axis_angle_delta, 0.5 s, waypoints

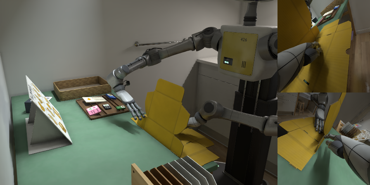R 672 -218 850, -2 8 -100, -13 99 8, 33, tips 30 105 101, 45 142 115, 5 166 110, -19 156 105. L 495 35 779, 7 -7 -100, -69 72 -10, 38, tips 31 -106 100, 29 -155 105, 4 -166 110, -19 -156 105. Base. Camera 1198 840 1396, -46 -83 -33, -88 48 0

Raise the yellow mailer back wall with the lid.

right position: 3.5 -4.8 -2.7; rotation: -0.28 -0.08 -0.96 8.2; gripper: 3.9; thumb: 0.0 0.0 0.0; index: -1.6 1.2 -1.0; middle: 0.0 0.0 0.0
left position: -0.3 0.3 -1.4; rotation: 0.78 0.63 -0.04 3.7; gripper: 5.4; thumb: -0.5 2.1 1.9; index: 0.0 0.0 0.0; middle: 0.2 1.0 1.0; ring: 0.1 0.0 0.0
base: 0.0 0.0 0.0
